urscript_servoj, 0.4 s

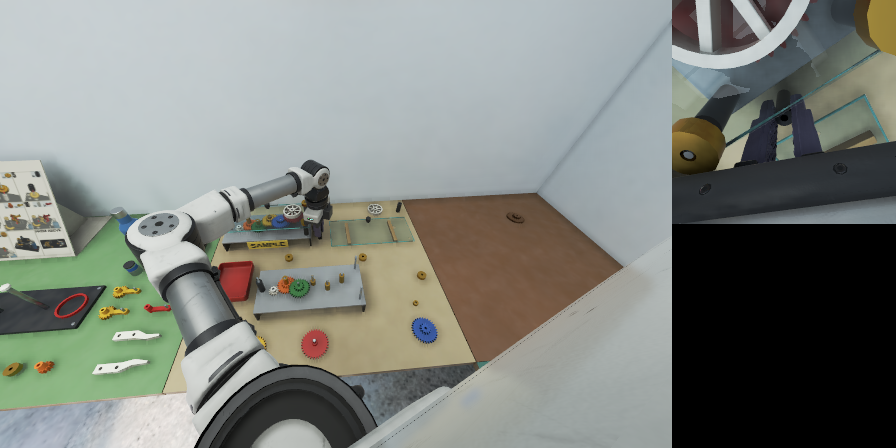R joints -24 95 98 94 86 82 64, 741 -211 35, 0 0 -100, 73 -69 0, 15. Torso joints 560. Base. Camera 243 -35 594, 64 -31 -71, -43 -90 0
servoj([-0.4106, 1.6535, 1.7024, 1.6352, 1.4943, 1.4347, 1.1150])
rq_move(221)
set_torso([0.560])
set_base([0.000, 0.000, 0.0000])

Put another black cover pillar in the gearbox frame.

servoj([-0.4683, 1.7165, 1.6354, 1.8119, 1.4441, 1.4725, 1.1290])
rq_move(255)
set_base([0.000, 0.000, 0.0001])
